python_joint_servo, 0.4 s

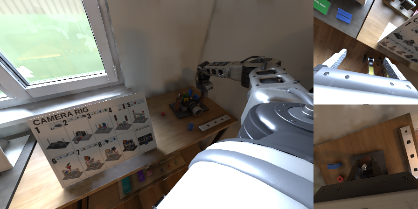R joints 80 77 -102 55 -100 71 93, 353 -701 106, -12 -32 -94, -94 35 0, 31. L joints 137 64 -119 116 -73 89 48, 391 282 338, 15 0 -99, 0 -100 0, 110. Torso joints 417. Base. Head -40 41. Camera 104 -53 538, 58 -49 -66, -64 -76 0
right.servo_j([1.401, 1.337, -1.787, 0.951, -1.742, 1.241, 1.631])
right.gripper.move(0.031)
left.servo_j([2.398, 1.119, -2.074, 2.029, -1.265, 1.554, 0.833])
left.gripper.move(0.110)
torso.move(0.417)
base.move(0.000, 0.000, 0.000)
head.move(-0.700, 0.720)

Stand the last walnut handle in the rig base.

right.servo_j([1.398, 1.336, -1.789, 0.951, -1.740, 1.237, 1.631])
right.gripper.move(0.044)
left.servo_j([2.397, 1.117, -2.073, 2.027, -1.265, 1.554, 0.834])
